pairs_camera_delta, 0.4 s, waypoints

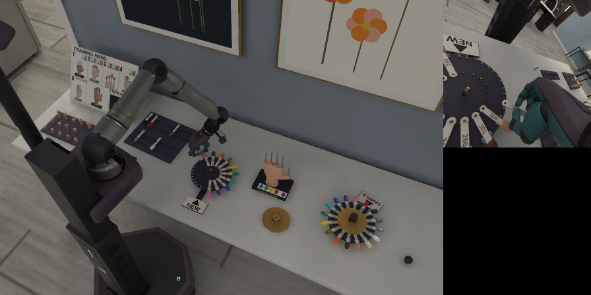R -104 32 1823, 2 59 81, -93 31 -21, 1, tips 18 34 106, 19 56 108, 7 45 63, -10 43 56, -22 42 51. Base. Camera 1501, -4 -63 -78

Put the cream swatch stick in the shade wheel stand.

position x=+9 y=+36 z=-3 rotation rx=-1.0 ry=-11.3 rz=-14.5 grip=-1 thumb thumb_x=+1 thumb_y=+4 thumb_z=-2 index index_x=+1 index_y=-5 index_z=-2 middle middle_x=+0 middle_y=-1 middle_z=+1 ring ring_x=+0 ring_y=+0 ring_z=+0 little little_x=+0 little_y=+0 little_z=+0 | base forward=+0 left=+0 turn_left=+0.0
